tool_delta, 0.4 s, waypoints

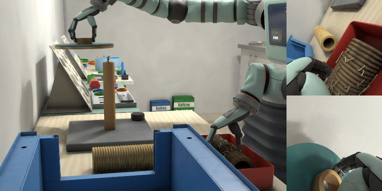R -203 58 1316, 0 100 0, -99 0 -16, 46, tips 14 9 105, 18 67 105, 4 68 105. L 197 315 879, 4 97 -22, 99 0 16, 50, tips 14 -7 105, 18 -70 105, 3 -70 106. Base. Camera 1152, 0 19 98, 100 1 0

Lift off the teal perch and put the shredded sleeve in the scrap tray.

R500500499500500500485t503532492i499479495m500490498 L500500500500500500506t500502500i500496500m500497500 B500500500
